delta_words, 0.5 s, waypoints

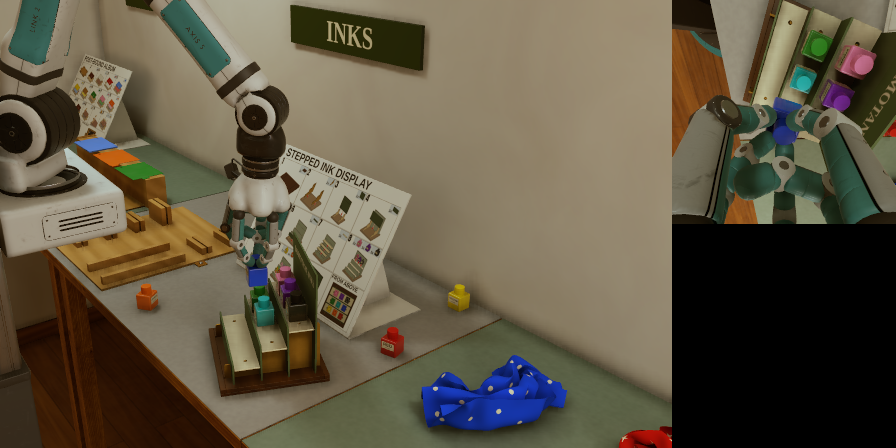R -132 534 1144, -8 100 4, 94 8 -33, 24, tips 0 -25 146, 16 -5 148, -12 -17 93, -8 12 148, -15 -5 146. Base. Camera 1617, 0 38 92, 100 0 0

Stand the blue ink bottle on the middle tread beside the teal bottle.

R right 13 down 66 near 19 cw 3 close 15t500500500i491504495m500500500r505492495l505502497 B500500500
